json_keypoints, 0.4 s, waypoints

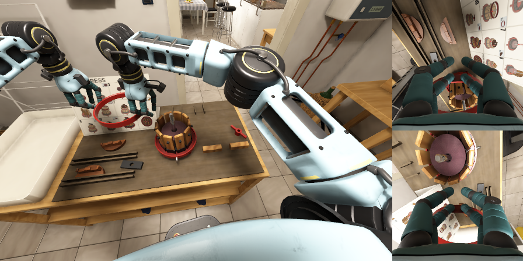R 521 67 1127, 7 0 -100, -91 41 -7, 12, tips 19 -14 131, 19 14 131, -19 14 131, -19 -14 131. L 609 269 1128, 5 -5 -100, 91 -40 7, 12, tips 19 14 131, 19 -14 131, -19 -14 131, -19 14 131. Base. Camera 129 -20 1462, 60 -15 -79, -25 -97 0
{"right": {"points": [512.2, 67.2, 1246.8, 535.1, 60.2, 1128.2, 506.3, 73.1, 1126.1], "thumb": [18.9, -13.9, 131.2], "index": [18.6, 13.8, 131.0], "middle": [-18.6, 14.1, 131.1], "ring": [-18.6, -14.2, 131.1]}, "left": {"points": [603.1, 275.1, 1248.1, 623.8, 263.0, 1129.4, 594.9, 275.6, 1127.3], "thumb": [18.6, 14.1, 131.2], "index": [18.6, -13.7, 131.2], "middle": [-18.6, -14.2, 130.9], "ring": [-18.6, 14.0, 131.1]}, "base": [0.0, 0.0, 0.000]}

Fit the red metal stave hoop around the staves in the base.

{"right": {"points": [511.5, 75.7, 1248.2, 535.0, 69.3, 1129.7, 506.3, 82.1, 1127.5], "thumb": [18.9, -13.6, 131.5], "index": [18.6, 14.2, 131.2], "middle": [-18.6, 13.8, 131.2], "ring": [-18.6, -14.0, 131.1]}, "left": {"points": [600.7, 277.6, 1247.9, 621.6, 263.7, 1129.5, 592.5, 276.9, 1127.1], "thumb": [18.6, 14.3, 131.3], "index": [18.6, -14.0, 131.3], "middle": [-18.6, -14.9, 131.1], "ring": [-18.6, 13.7, 131.6]}}
